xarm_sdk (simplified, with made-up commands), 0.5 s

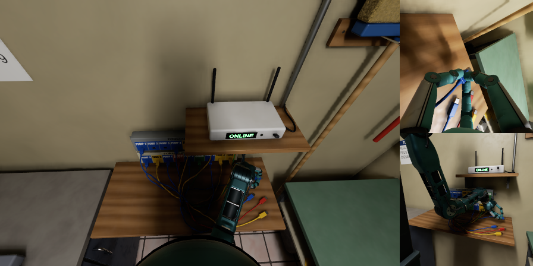R 503 -280 951, 18 -71 -68, -76 -54 36, 6, tips 0 -15 152, 3 1 150, -14 8 152. Base. Camera 111 -2 1678, 68 -2 -73, -3 -100 0
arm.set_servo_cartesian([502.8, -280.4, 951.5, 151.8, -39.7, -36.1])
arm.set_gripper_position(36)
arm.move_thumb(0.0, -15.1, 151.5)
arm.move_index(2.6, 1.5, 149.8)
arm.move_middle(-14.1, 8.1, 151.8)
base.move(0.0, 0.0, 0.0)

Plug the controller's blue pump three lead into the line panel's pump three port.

arm.set_servo_cartesian([427.8, -235.2, 1024.3, 146.0, -43.9, -35.9])
arm.set_gripper_position(0)
arm.move_thumb(-1.0, 3.0, 141.6)
arm.move_index(-10.6, -6.6, 140.9)
arm.move_middle(7.9, -7.9, 135.8)
